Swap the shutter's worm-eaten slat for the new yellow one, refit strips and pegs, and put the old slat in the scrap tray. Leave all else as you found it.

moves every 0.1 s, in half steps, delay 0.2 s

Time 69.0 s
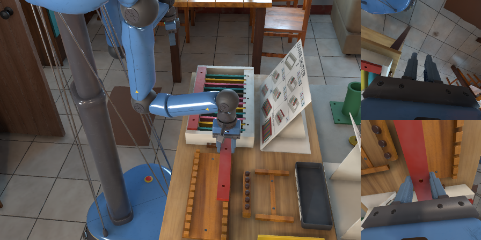C541 R521752491500600501401500514040e452713526 L474742675505600505489496599020e417713620

R447502406
R447506415
R460524436
R476544461
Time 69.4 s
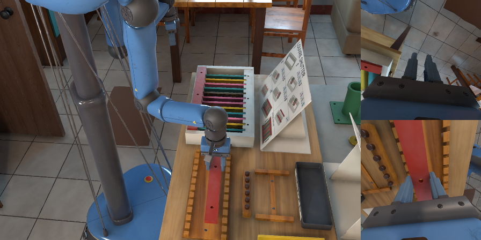C541 R509753472500600501401500515040e455713527 L474742675505600505489496599020e417713620

R489556482
R496560495
R500554500
R500540500
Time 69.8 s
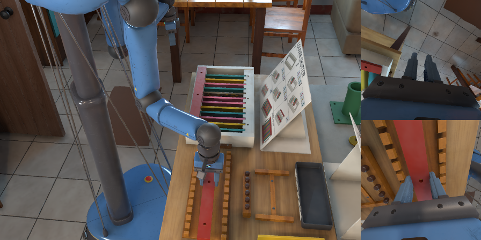C541 R506765466500600501401500515040e455713527 L474742675505600505489496599020e417713620

R500520500
hold
R500500500
hold
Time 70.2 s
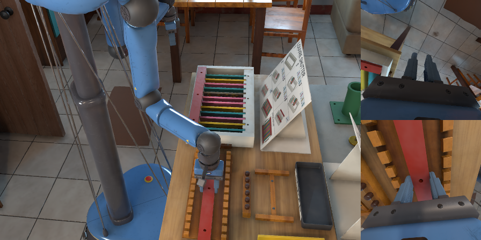C541 R506770466500600500401500515040e455713528 L474742675505600505489496599020e417713620

hold
R501504498
R503512499
R503512499
R501508498
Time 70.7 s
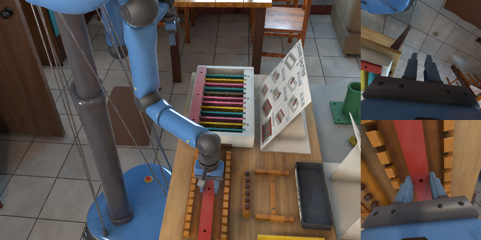C541 R506772466500600500401500515040e455713527 L474742675505600505489496599020e417713620

hold
hold
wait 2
R499500502
hold
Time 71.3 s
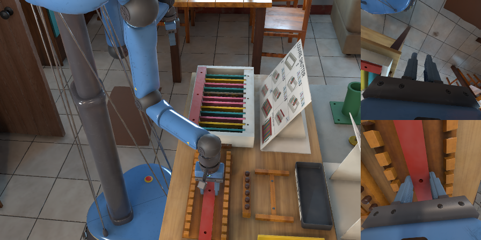C541 R506773466500600500401500515040e455713527 L474742675505600505489496599020e417713620

hold
R500502500501500498515
hold
R500502500500500500500
hold
R500496500
